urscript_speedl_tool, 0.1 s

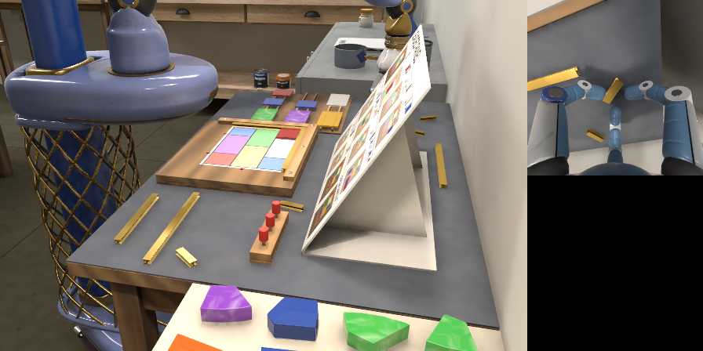R 327 427 1268, -1 100 0, 88 1 48, 31, tips 0 -23 133, 20 12 133, -20 12 133. Base. Camera 435, -1 45 89, 100 2 0

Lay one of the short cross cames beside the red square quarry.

speedl(in_tool([-0.004, -0.008, 0.030, 0.00, 0.00, 0.00]), a=5)
rq_move(200)
set_thumb([0.000, 0.000, 0.000])
set_index([0.000, 0.000, 0.000])
set_middle([0.000, 0.000, 0.000])
set_base([0.000, 0.000, 0.00])
